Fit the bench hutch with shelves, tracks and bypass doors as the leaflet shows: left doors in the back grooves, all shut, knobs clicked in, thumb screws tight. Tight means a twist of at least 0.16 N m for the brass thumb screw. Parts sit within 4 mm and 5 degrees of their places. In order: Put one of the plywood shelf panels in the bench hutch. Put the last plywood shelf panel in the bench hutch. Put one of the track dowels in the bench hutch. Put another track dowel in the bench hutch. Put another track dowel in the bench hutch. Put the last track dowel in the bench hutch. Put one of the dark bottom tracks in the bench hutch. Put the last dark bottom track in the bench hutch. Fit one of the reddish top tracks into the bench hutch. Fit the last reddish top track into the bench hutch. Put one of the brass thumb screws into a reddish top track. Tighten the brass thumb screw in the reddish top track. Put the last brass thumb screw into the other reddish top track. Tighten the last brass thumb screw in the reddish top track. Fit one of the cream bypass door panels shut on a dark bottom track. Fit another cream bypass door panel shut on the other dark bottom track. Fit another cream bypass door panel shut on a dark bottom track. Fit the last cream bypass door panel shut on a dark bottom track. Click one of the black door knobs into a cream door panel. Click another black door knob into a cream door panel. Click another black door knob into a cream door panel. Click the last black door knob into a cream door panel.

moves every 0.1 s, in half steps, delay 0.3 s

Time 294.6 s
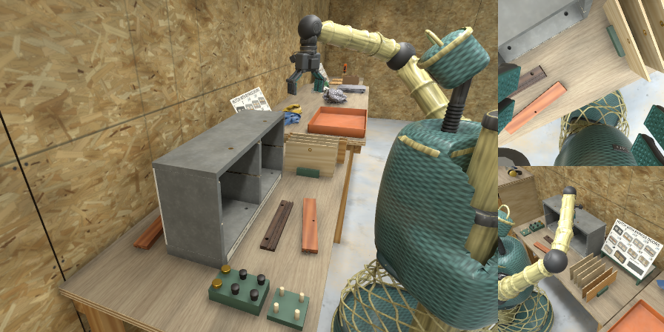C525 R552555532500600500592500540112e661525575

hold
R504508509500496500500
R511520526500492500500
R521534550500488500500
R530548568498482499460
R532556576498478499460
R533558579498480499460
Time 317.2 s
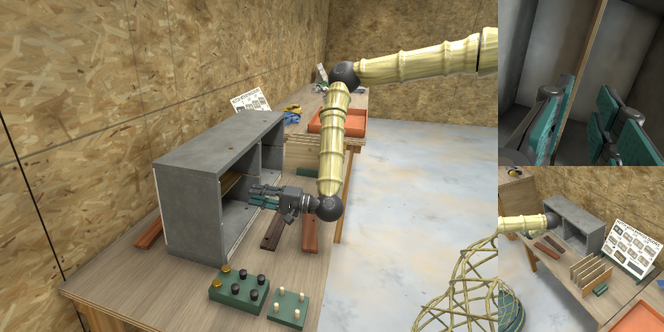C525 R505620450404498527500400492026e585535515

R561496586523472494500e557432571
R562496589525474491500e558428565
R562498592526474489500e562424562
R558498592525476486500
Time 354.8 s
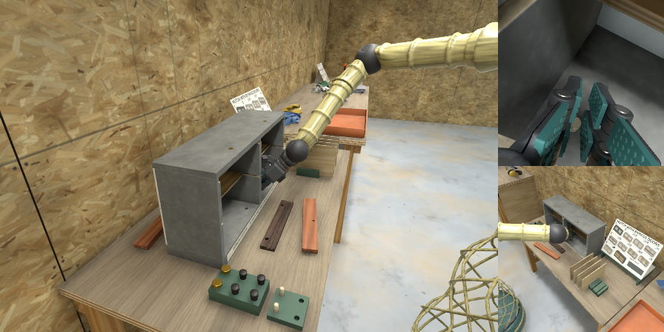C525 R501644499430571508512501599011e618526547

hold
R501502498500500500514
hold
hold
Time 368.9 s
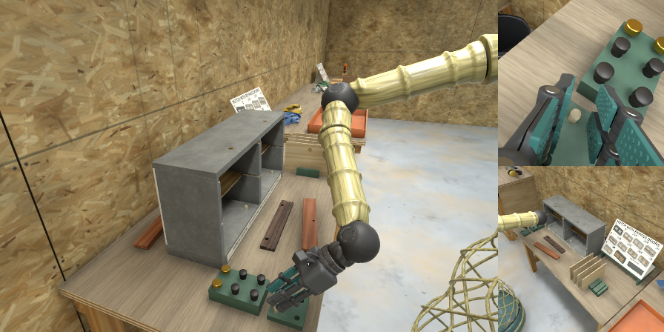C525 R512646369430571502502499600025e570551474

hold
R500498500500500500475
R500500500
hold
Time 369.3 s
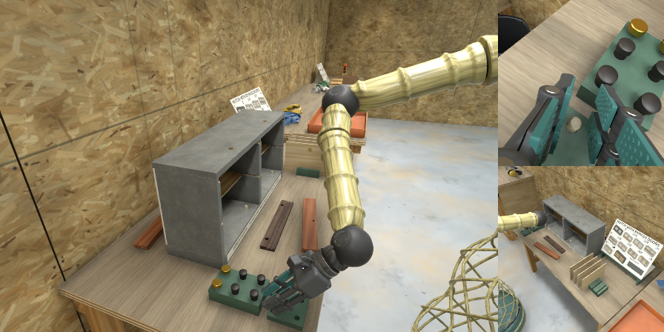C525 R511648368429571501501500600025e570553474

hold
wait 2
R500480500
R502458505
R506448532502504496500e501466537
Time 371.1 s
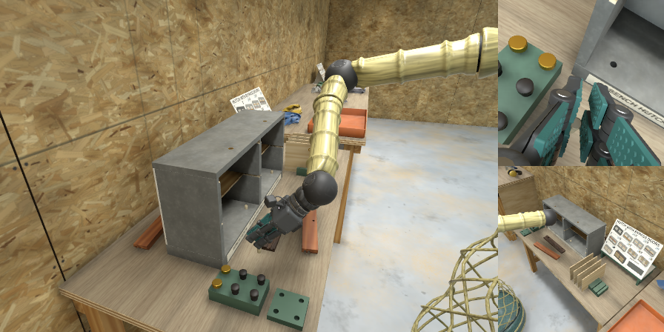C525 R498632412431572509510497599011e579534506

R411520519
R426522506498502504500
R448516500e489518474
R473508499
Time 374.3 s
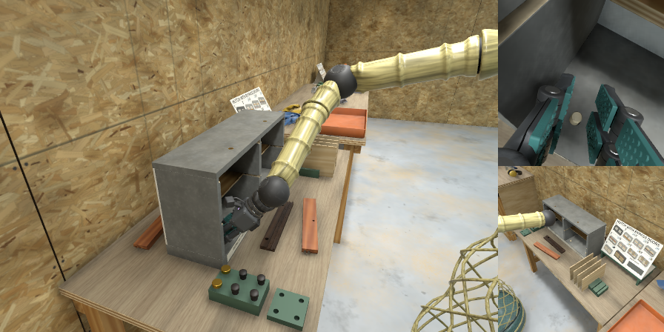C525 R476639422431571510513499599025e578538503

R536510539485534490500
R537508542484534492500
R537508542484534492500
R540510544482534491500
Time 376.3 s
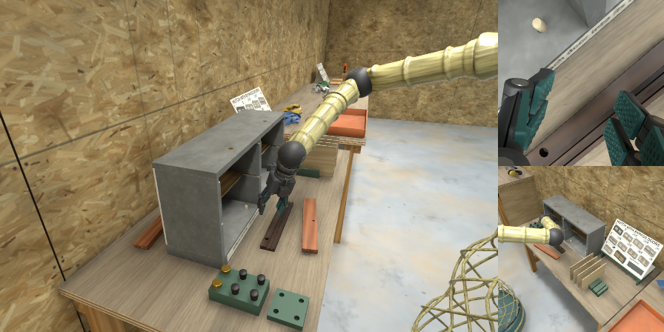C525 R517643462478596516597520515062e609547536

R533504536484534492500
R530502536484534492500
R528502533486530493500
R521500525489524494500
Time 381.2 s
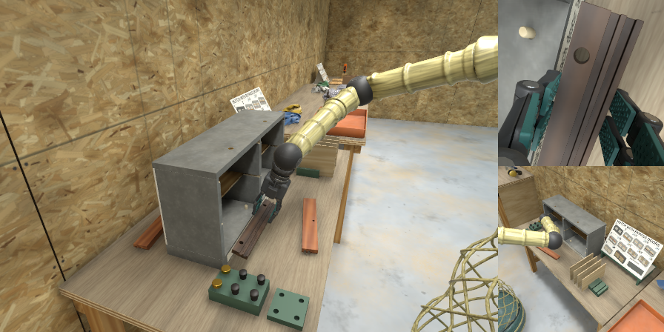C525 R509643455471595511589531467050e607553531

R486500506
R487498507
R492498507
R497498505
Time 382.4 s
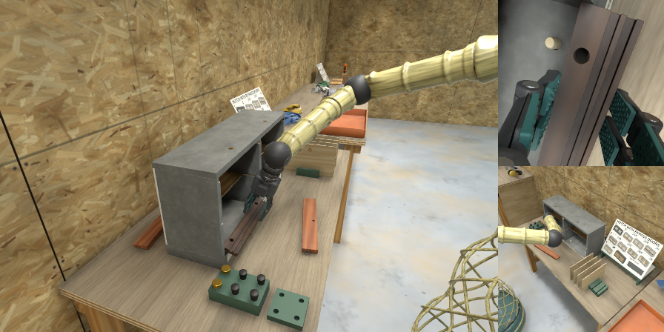C525 R501643459472595511589531466050e603552529

R480500508
R480498508
R481500506
R481498506
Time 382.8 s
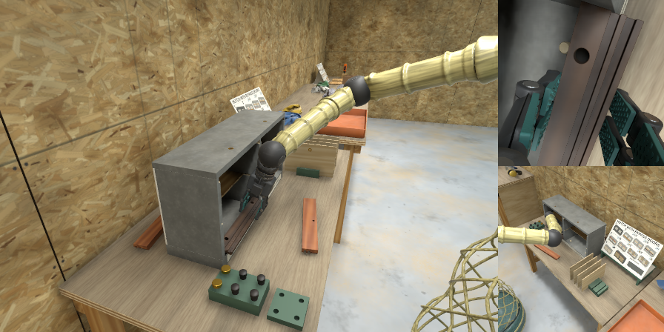C525 R497643460472595511589531466050e602552527

R487498502
hold
R501498498499500502500
hold
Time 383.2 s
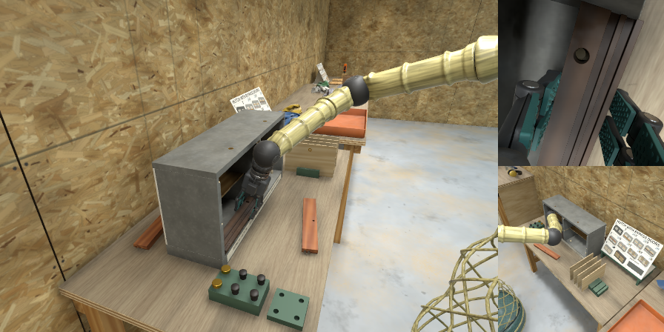C525 R493643462472595511589531466050e601552526

hold
hold
R501502498
R501504498
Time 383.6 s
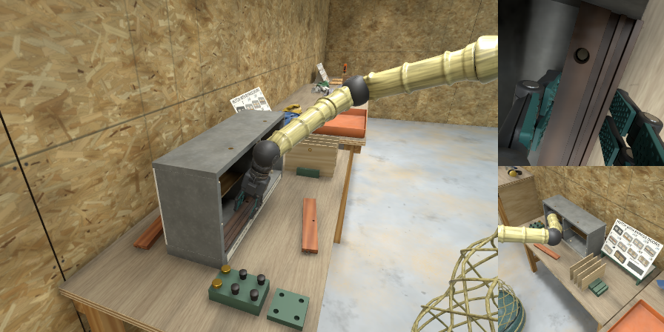C525 R493643462471595511589531466050e601552526

R499504497
R498504499
R500506500
R500506500500500500510
R500504500500500500503
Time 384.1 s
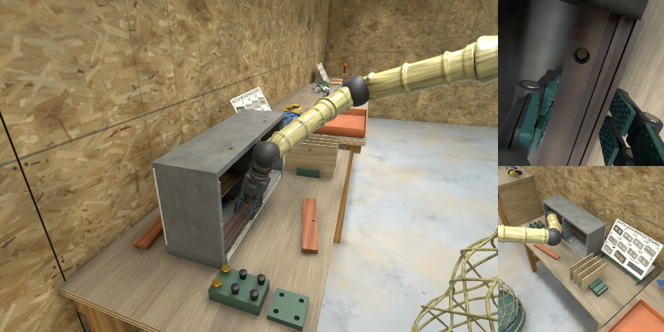C525 R493644461471595511589531466050e601552526

R500500500500500500509
hold
hold
hold
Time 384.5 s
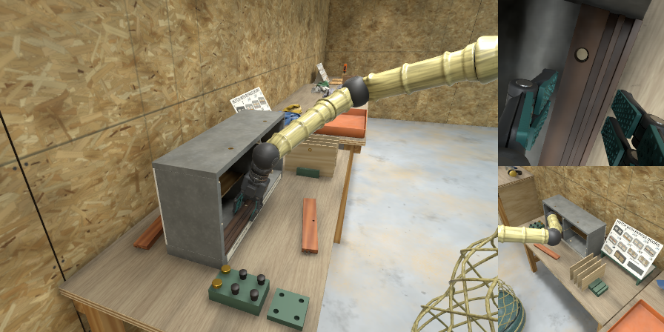C525 R493645461471595511589531466053e600553525

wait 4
R509482496
R523464492
R551462480e520488526
R576476468499500502500e532498530
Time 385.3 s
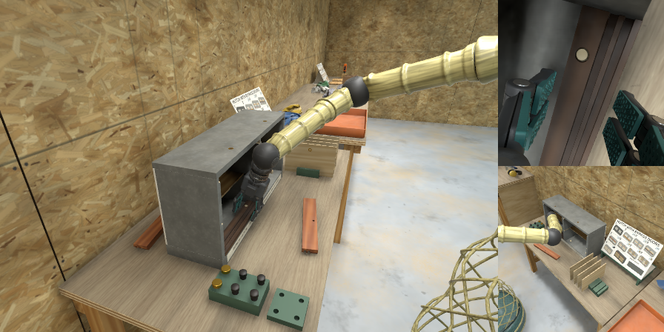C525 R493645461471595511589531466060e601552526

R570490469495498513500e546506538
R546498477491496525500e553516537
R526508484489494530500
R513510489487492534500
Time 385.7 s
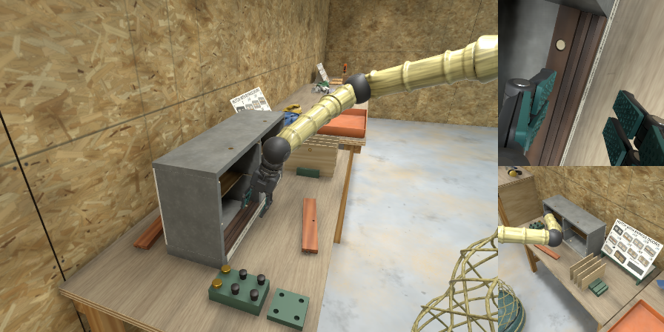C525 R505638457469595510588533466060e608551533

R507512490482490534500
R507510490480488533500
R508508493480488530500
R511510492476486528500
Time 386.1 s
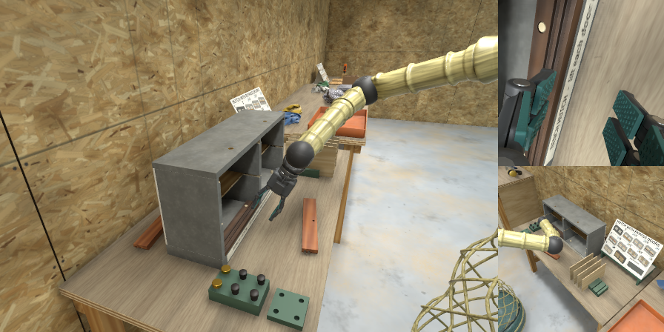C525 R510640454448586501580549466060e619556539

R510510494474484524500
R509508496473484522536
R509506496472482519500
R511506497470480514500
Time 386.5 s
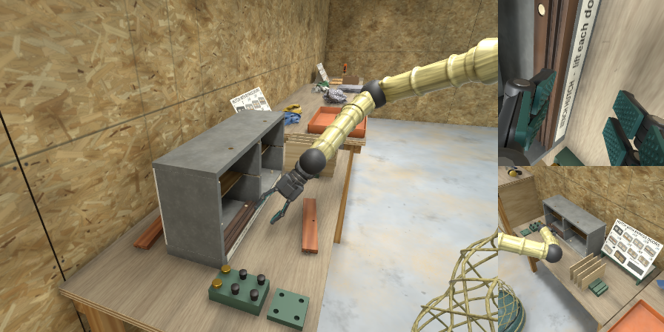C525 R512642452433572482572559464060e631560545

R511504497469478508500
R512502499469478504500
R512494502471482498500
R509490505477486492500
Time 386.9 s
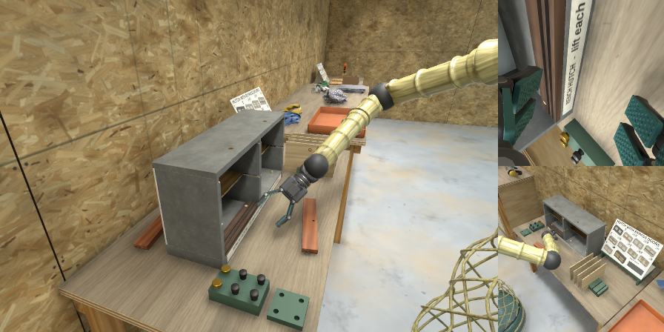C525 R514643451429558459571559461097e638561548

R509488505481486490500
R508484506484488487500
R510480507488492485500
R509476509490492485500
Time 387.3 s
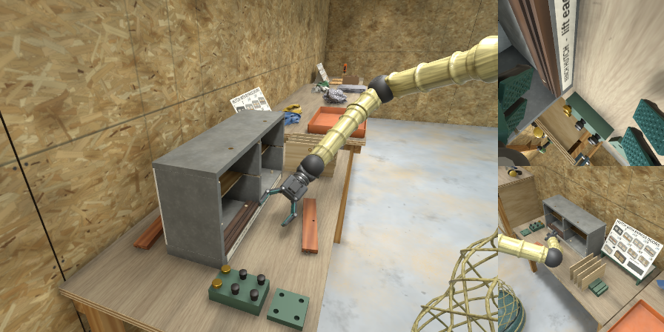C525 R516642451436550441577550459096e633549550

R509472509493492483500
R509460509495496479500e458398494
R510452512499498477500e467394494
R516448513501498476500
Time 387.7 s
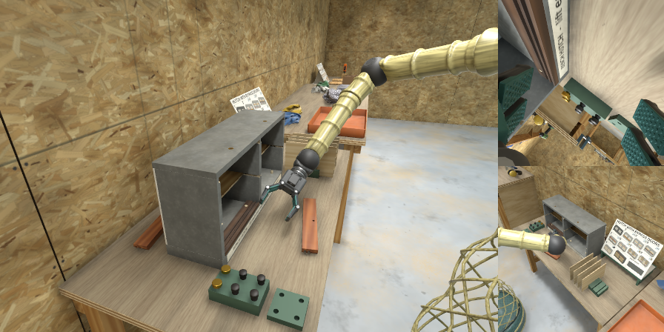C525 R519638454445550433584538460096e623530550

R514442516506500476500e470382484
R512438515509502478500e475380480
R511438517511504479500e476374474
R513436518512504477500e474370464
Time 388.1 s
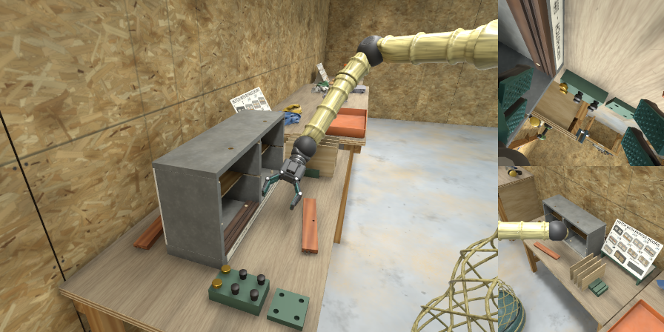C525 R522627456455557432589523461096e618509549

R512432520514506478500e473362452
R512432520516506479500e477360445
R510426523518506478500e479356432
R511420531521508477500e480348415
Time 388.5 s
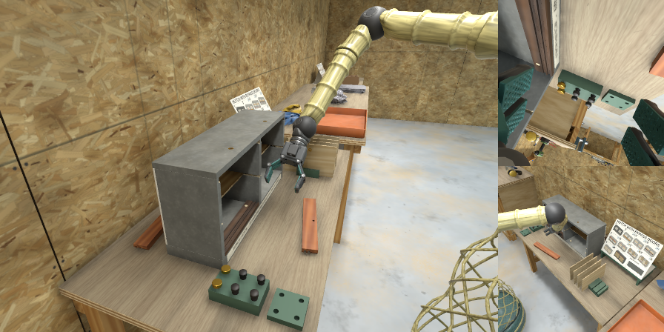C525 R525614461462569438590513459096e614483543

R509414534524510476500e478338391
R511410540526510473500e478336366
R509406543528510472500
R506404548528510472500
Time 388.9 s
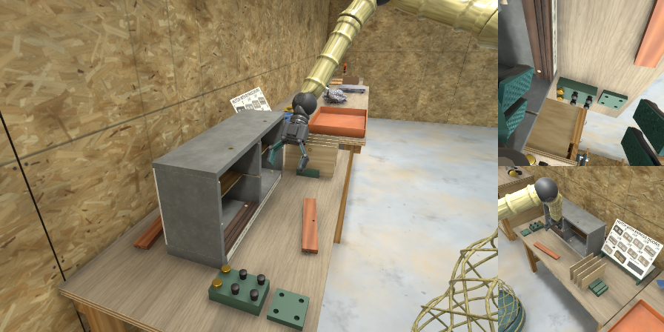C525 R528598467470581450589504454096e611453527

R504404552529510475500
R503406554531510476500
R501406557532510478500e495424346
R499408558533512481500e496442358
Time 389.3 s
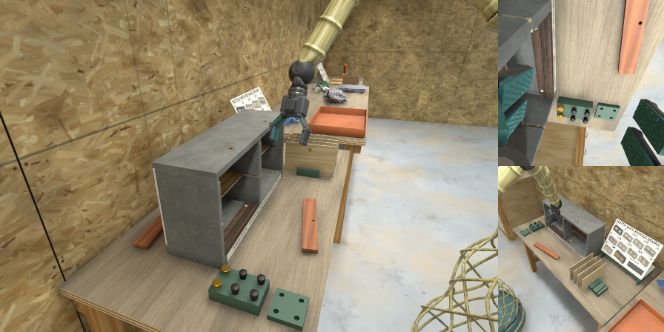C525 R529578477483593468585497447096e609424496

R499416554531510485500e497458374
R497432544527508487500e495474398
R498458529518506491500e495488432
R497480514
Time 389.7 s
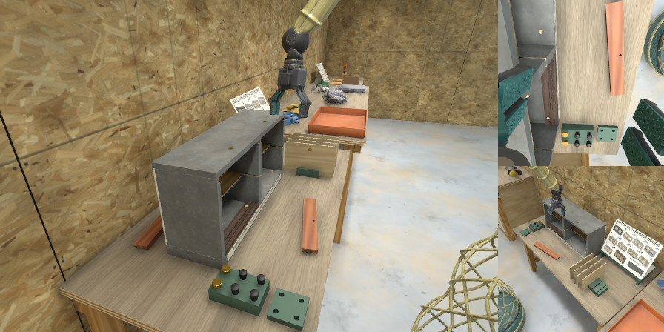C525 R530558489495599490580498440096e609410468

hold
hold
hold
R501498498 B502500502
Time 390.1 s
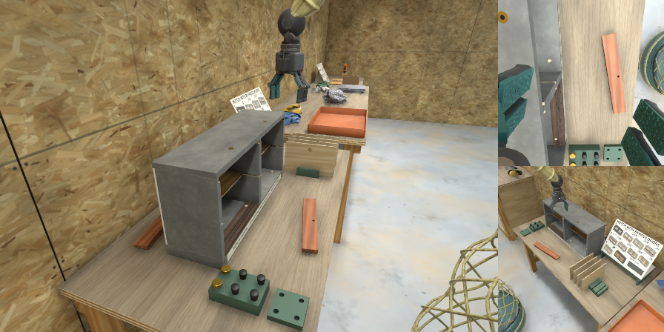C525 R530551494499600500578500437096e609409460

B509500506
B519500512
B529500518
B539501524
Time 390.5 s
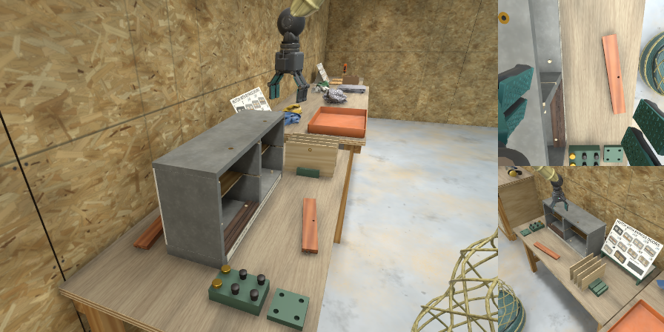C525 R529550493499600500578501437096e607409459

B546501529
B552501531
R499500497 B557502534
B560502537
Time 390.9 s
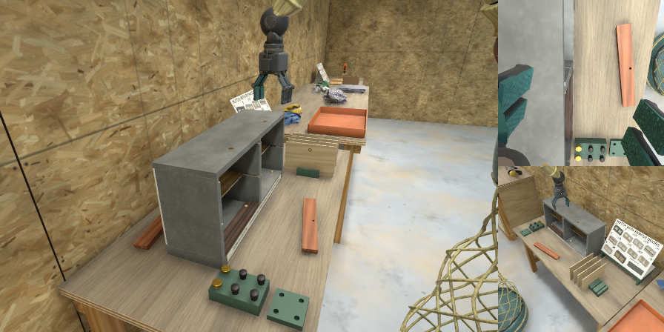C525 R509551485499600500582501442096e586409455

B562502536
B561502536
B557502535
B553502531
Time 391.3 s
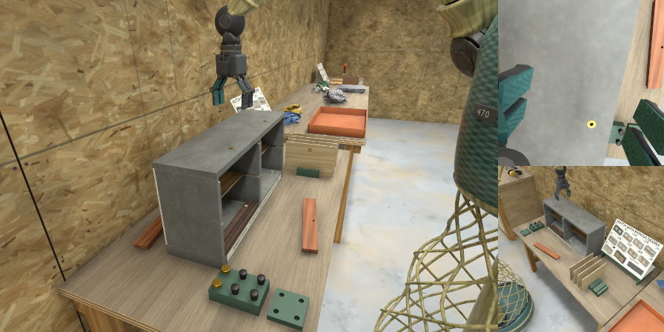C525 R474551468499600500587501451096e554409446

B547501527
B539501523
B530501519
R505496503 B520500512
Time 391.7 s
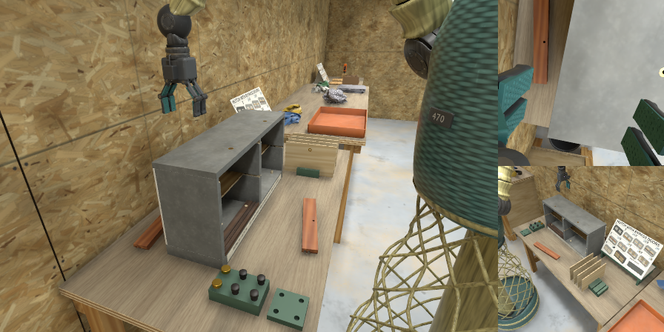C525 R443551447499600500592500460096e526409434

B509500504
hold
hold
hold
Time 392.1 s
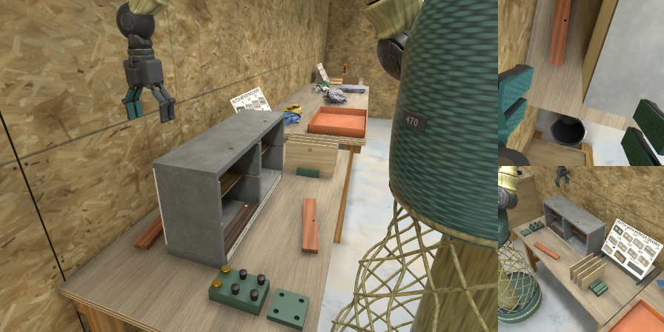C525 R428551437500600500593500464096e515409429

hold
hold
hold
hold
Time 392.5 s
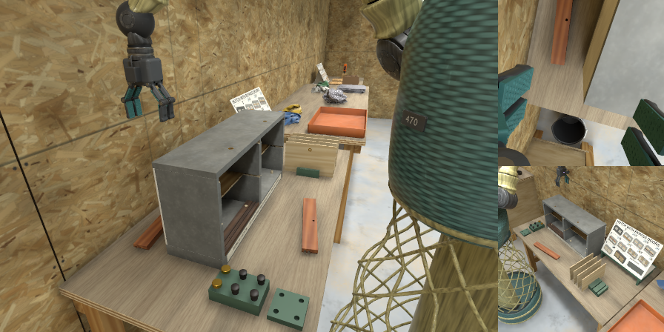C525 R429551437499600500593501464096e515409429

hold
hold
R499506515506490501500
R501510532511480501500
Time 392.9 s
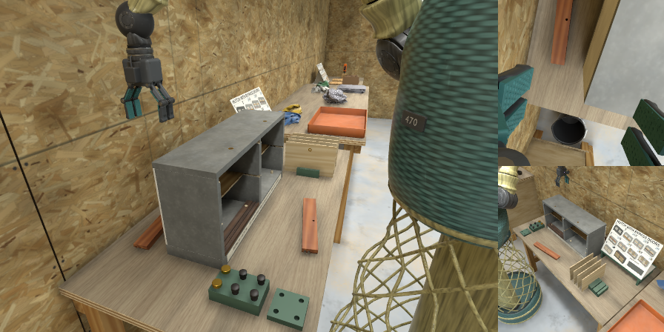C525 R429551437499600500593501464096e515409429

R501514541515474501500
R500516547519470503500
R502518548520468504500
R503518547518468505466
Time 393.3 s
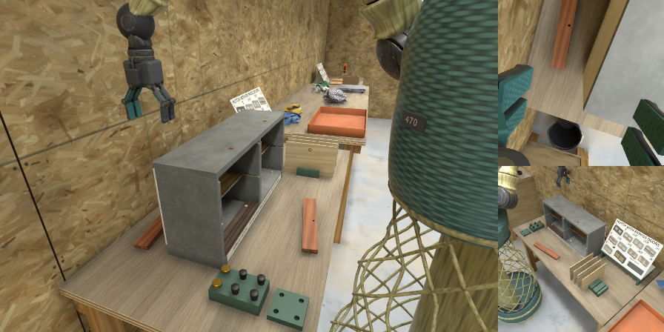C525 R429552442499600505596503474096e514410428

R503518547518466505500
R503520549518466505500
R504522548517468507500
R504522548517468507500
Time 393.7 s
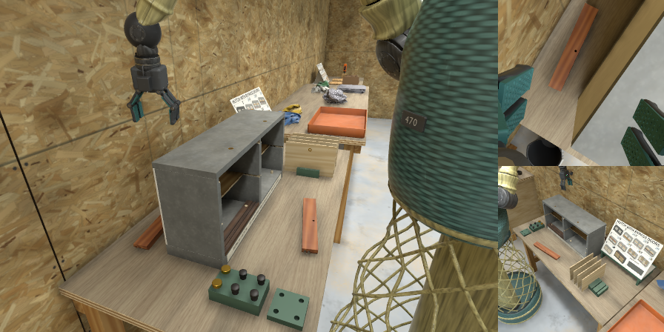C525 R429556452493598517600507498093e512411427

R506522548520466506500
R507522551518466505500
R505522550517466507500
R507522551516466504500
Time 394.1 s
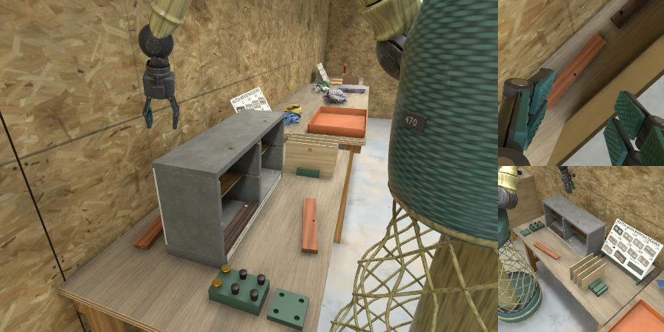C525 R430561463484595526597510524062e511413424

R508522549516466504500
R508520549516466504500
R507520547516466504500
R507518547515466501500
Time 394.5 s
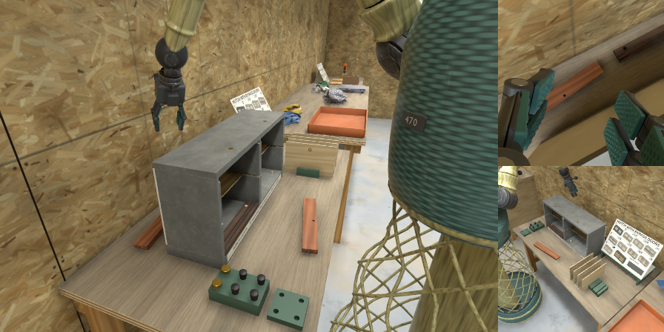C525 R431566474473591532587508549062e507416424

R507518547513466500500
R507518547513466500500
R508518545514464499500e477526501
R509516543513464498500e477526506
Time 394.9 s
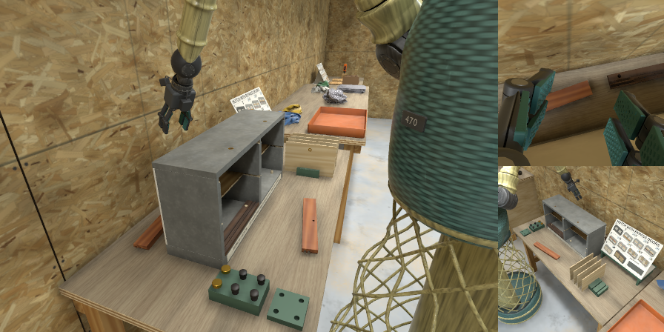C525 R432570485463587534571503570062e503420424

R507514542511464497500
R507516542511466497500
R508516540511466497500
R505516537509464496500
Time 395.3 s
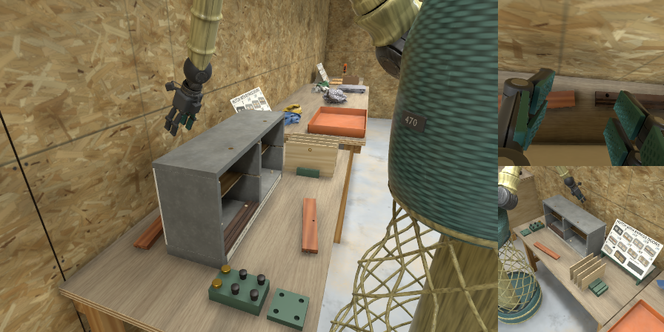C525 R434574494456584531549494587062e499424427

R506516535510464494500
R507518538510464494500e482522529
R506520535508464493500e482522534
R505520534508464493500
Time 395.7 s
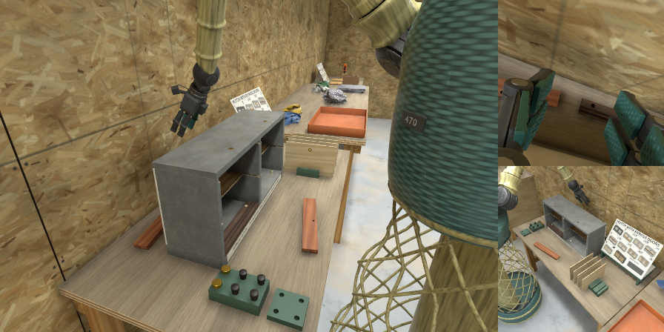C525 R435578503451584524525486596062e495429434

R506520532508464493500
R507524533506466492500
R506526532507466490500
R504528531507464490500
